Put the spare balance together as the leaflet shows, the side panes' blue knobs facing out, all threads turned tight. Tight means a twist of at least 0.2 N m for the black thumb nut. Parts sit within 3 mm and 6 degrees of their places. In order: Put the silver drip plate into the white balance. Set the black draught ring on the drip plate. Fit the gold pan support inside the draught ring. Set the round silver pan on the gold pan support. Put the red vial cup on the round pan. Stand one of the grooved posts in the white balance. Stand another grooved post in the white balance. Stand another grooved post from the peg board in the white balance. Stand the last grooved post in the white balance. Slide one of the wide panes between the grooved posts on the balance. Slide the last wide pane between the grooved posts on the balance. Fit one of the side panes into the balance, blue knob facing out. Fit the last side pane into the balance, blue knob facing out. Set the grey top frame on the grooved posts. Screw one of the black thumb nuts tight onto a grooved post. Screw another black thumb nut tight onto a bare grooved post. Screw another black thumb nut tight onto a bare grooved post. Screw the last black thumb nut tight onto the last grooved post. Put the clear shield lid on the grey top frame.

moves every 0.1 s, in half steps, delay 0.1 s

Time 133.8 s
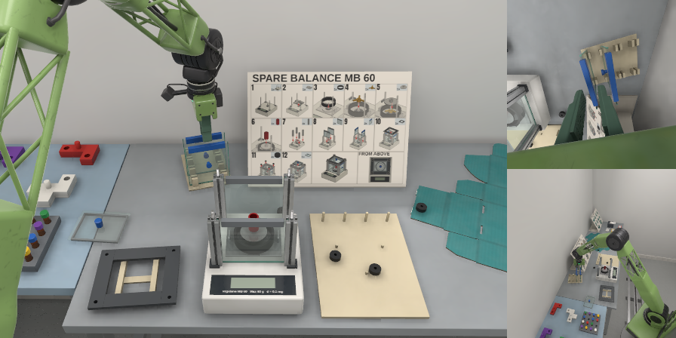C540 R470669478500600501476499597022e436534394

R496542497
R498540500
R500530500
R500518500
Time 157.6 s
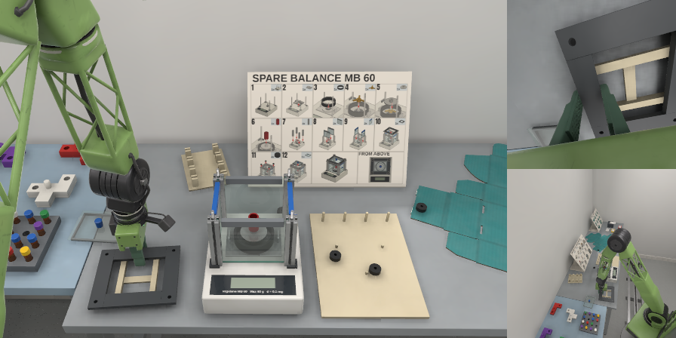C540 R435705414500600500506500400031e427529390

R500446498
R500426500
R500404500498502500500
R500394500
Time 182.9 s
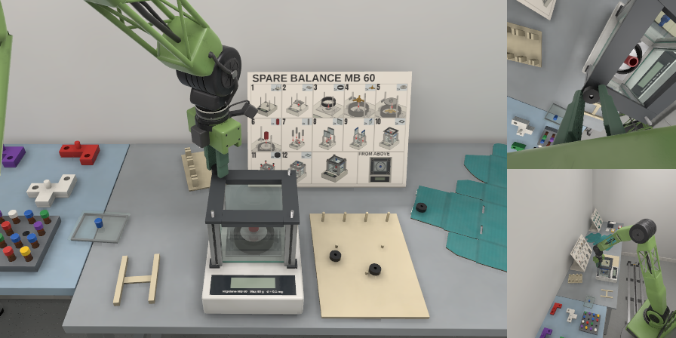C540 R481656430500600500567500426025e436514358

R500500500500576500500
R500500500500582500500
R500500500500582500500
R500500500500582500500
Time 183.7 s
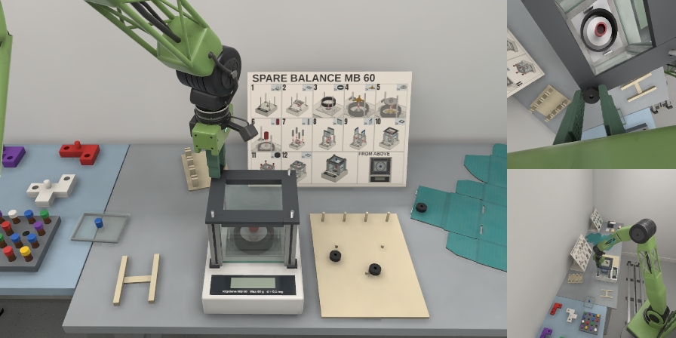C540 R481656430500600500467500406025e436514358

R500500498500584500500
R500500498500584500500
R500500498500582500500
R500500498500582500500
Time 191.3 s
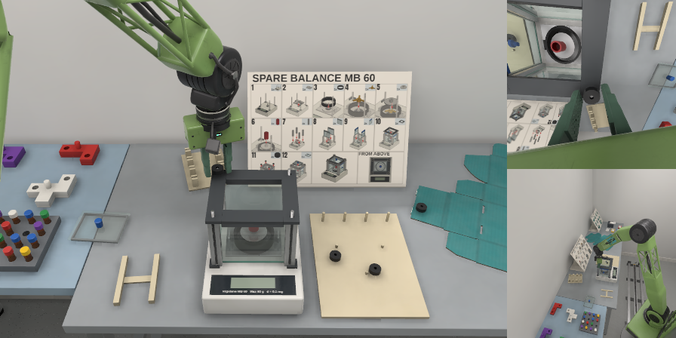C540 R481656430500600500407500464033e436514358

R500500500500472500500
R500500500500474500500
R500500500500474500500
R500500500500472500500
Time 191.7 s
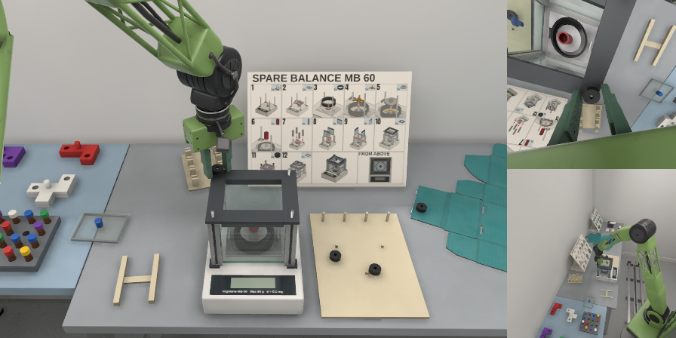C540 R481656430500600500416500446033e436514358

R500500500500472500500
R500500500500474500500
R500500500500474500500
R500500502500472500500
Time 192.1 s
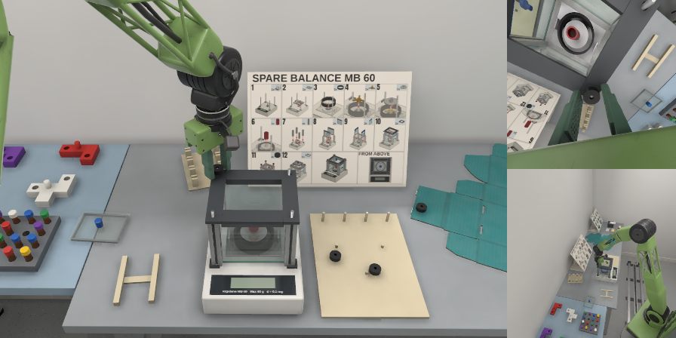C540 R481656430500600500427500431033e436514358

R500500500500472500500
R500500498500472500500
R500500500500472500500
R500500500500472500500
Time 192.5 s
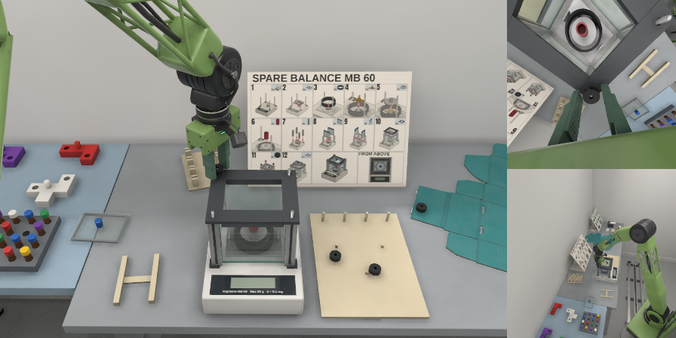C540 R481656430500600500443500418033e436514358

R500500500500462500500
R500500500500442500500
R500500500500424500500
R500500500500418500500
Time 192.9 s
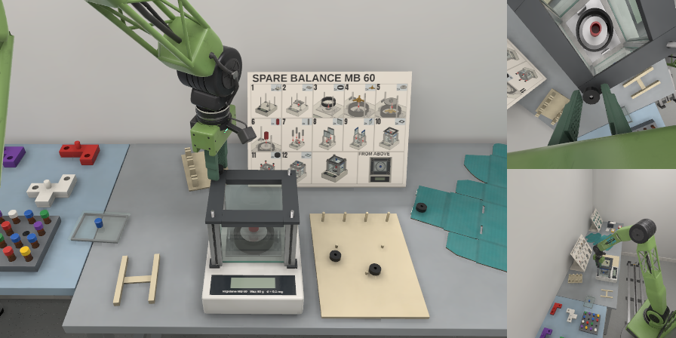C540 R481656430500600500478500402033e436514358

R500500500500418500500
R500500500500424500500
R500500500500444500500
R500500500500462500500
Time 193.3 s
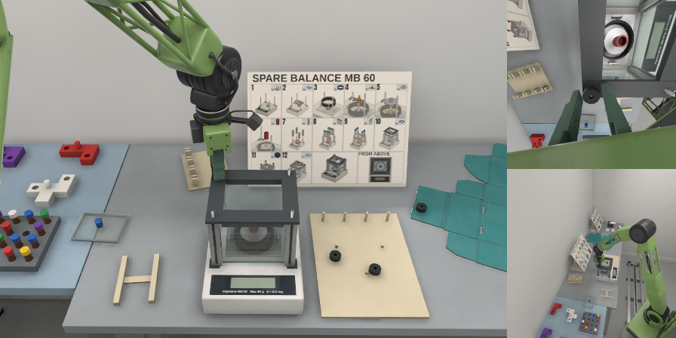C540 R481656430500600500534500406033e436514358

R500500500500470500500
R500500500500472500500
R500500500500474500500
R500500500500474500500
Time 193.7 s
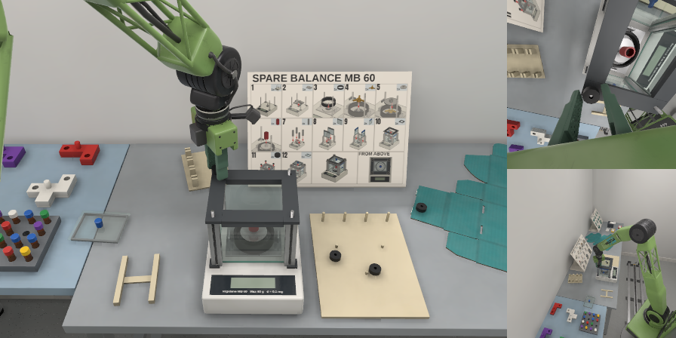C540 R481656430500600499552500415033e436514358

R500500500500472500500
R500500500500478500500
R500500500
R500500500500498500500
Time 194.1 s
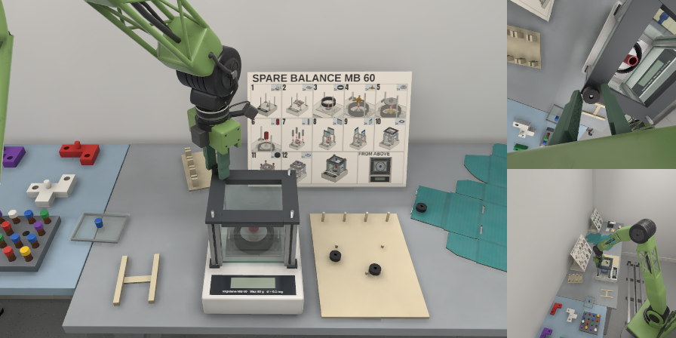C540 R481656430500600499567500426033e436514358

R500500500500500500483
R500500500
hold
hold
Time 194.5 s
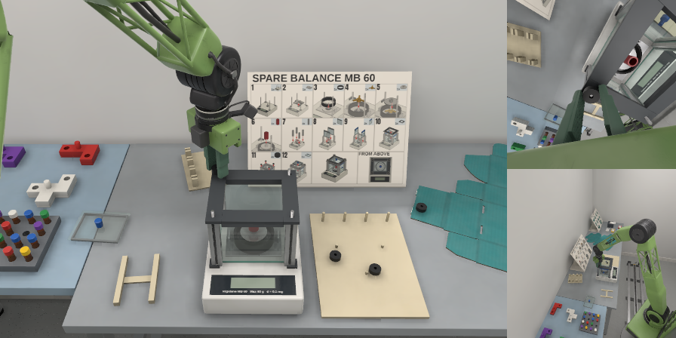C540 R481656430500600500568500427026e436514358

hold
R502500500500510500500
R502500500500522500500
R500500500500526500500
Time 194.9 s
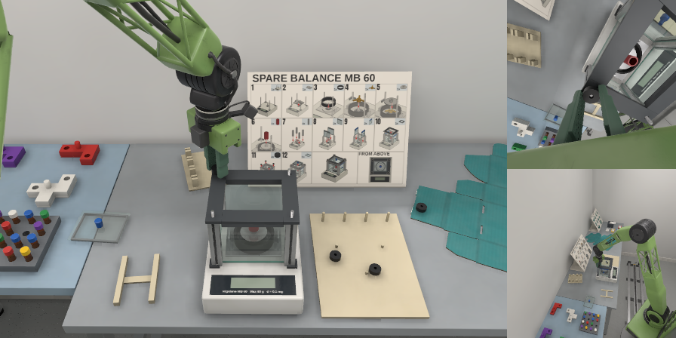C540 R481656430500600500566500425025e436514358

R500500500500528500500
R502500500500528500500
R502500500500528500500
R502500500500528500500
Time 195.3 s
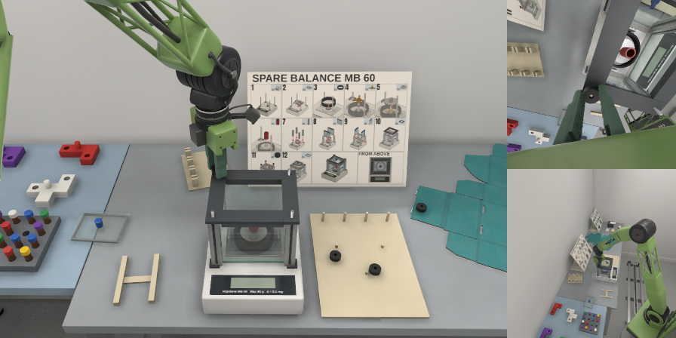C540 R481656430500600499548500412025e436514358

R502500500500530500500
R502500500500548500500
R502500500500570500500
R502500500500574500500
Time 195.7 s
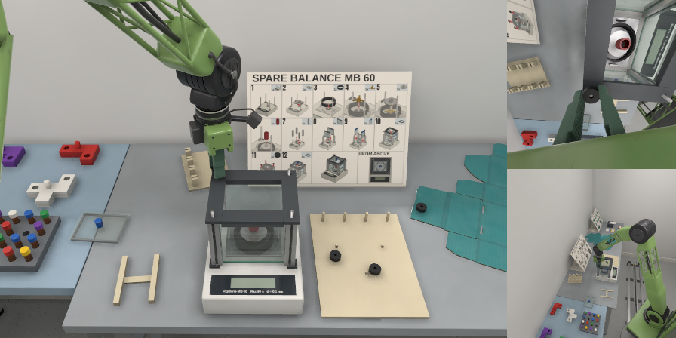C540 R481656430500600499526499403025e436514358

R502500500500556500500
R502500500500538500500
R502500500500530500500
R502500500500528500500
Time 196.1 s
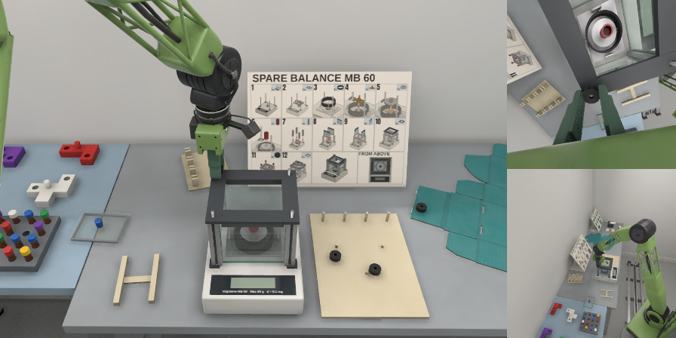C540 R481656430500600499484499401025e436514358

R502500500500528500500
R502500498500528500500
R502500498500528500500
R502500498500534500500
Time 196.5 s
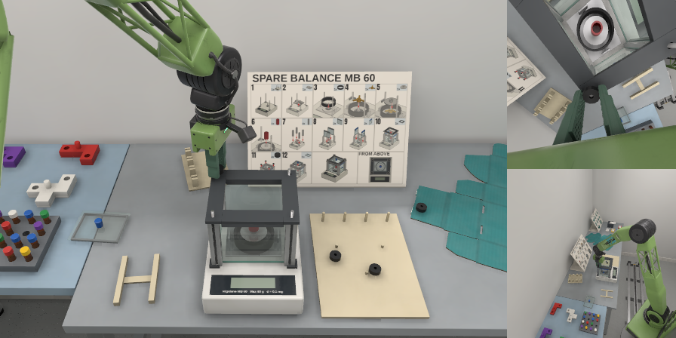C540 R481656430500600500464499407025e436514358

R502500498500554500500
R502500498500574498500
R502500498500582498500
R500500498500584500500
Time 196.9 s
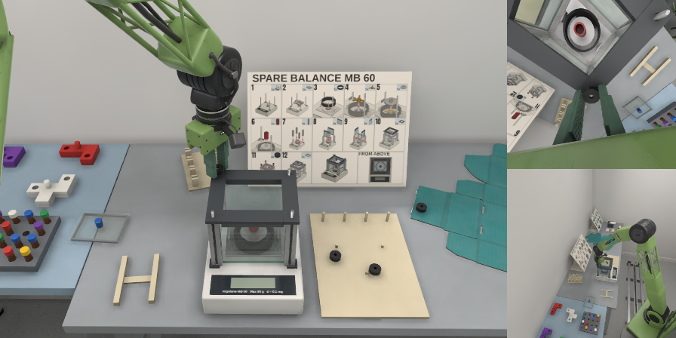C540 R481656430500600500432500427025e436514358

R500500498500582500500
R500500498500564500500
R500500498500544500500
R500500498498532500500
